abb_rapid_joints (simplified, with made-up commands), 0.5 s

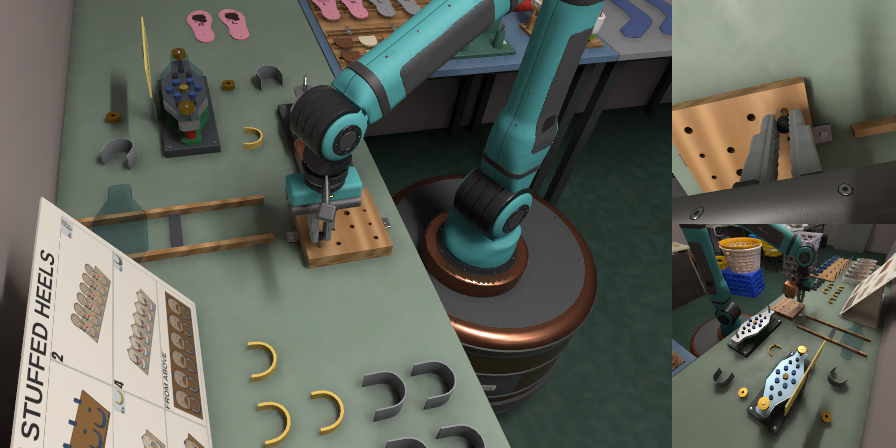R joints 9 -7 122 0 65 111, 549 -81 820, 0 0 -100, 86 -51 0, 11. Camera 1024 349 1512, -53 -44 -72, -70 72 7
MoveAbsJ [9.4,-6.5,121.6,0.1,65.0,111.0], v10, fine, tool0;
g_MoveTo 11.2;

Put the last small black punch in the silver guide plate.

MoveAbsJ [13.5,-11.5,115.1,0.1,76.3,106.9], v200, fine, tool0;
g_MoveTo 8.1;
